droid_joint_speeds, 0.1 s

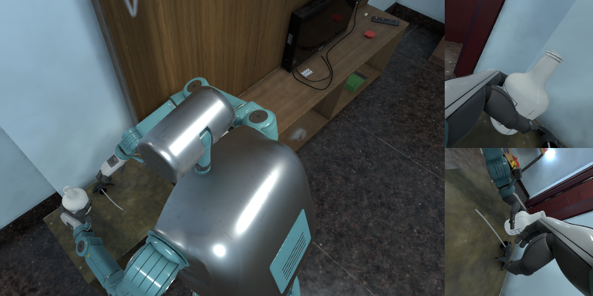R joints 97 20 -103 85 55 -31 7, 632 12 113, 28 -4 -96, 32 95 6, 43, tips 15 18 124, 21 75 125, 4 76 125. L joints 37 14 -20 62 -36 10 133, 702 154 51, 52 -82 -26, -84 -54 0, 72, tips 15 -3 125, 21 -90 125, 4 -89 125. Torso joints 69. Base. Camera -72 320 1225, 31 -48 -82, -83 -55 1

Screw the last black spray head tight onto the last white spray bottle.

[-0.01, -0.06, 0.00, -0.07, 0.02, 0.01, -0.02, 0.55, 0.000, 0.000, 0.000, 0.000, 0.000, 0.000, 0.000, 0.000, 0.000, -0.02, 0.43, -0.47, 0.65, 0.18, -0.54, 0.37, 0.44, 0.000, 0.000, 0.000, -0.004, 0.016, 0.001, 0.000, 0.016, 0.000, 0.000, 0.000, 0.000, 0.00]
